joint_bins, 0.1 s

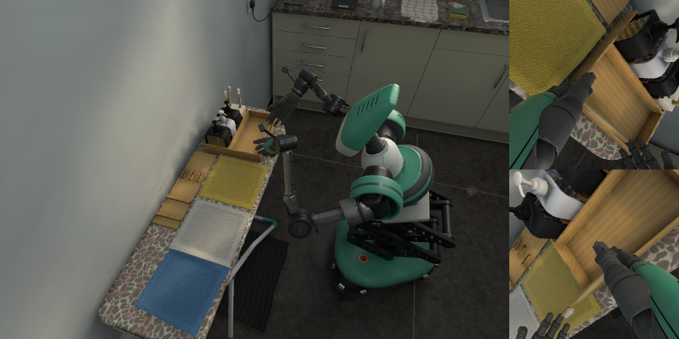R joints 101 37 -27 109 -98 94 -44, 609 -63 949, 14 96 -24, 55 -27 -79, 30, tips 56 104 74, 27 144 97, 4 154 102, -18 145 97, -40 123 85. L joints 97 24 -21 110 71 -103 138, 603 37 951, 16 -96 -23, -54 -28 79, 28, tips 55 -104 75, 26 -140 101, 4 -153 103, -18 -145 97, -40 -123 85. Torso joints 5. Base. Camera 329 1003 1903, 23 -61 -76, -95 -30 -5

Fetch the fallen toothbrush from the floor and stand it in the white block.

128 128 128 128 128 128 128 39 128 128 128 128 128 128 128 128 128 128 128 128 128 128 128 128 128 128 128 128 128 128 35 128 128 128 128 128 128 128 128 128 128 128 128 128 128 128 128 138 129 128
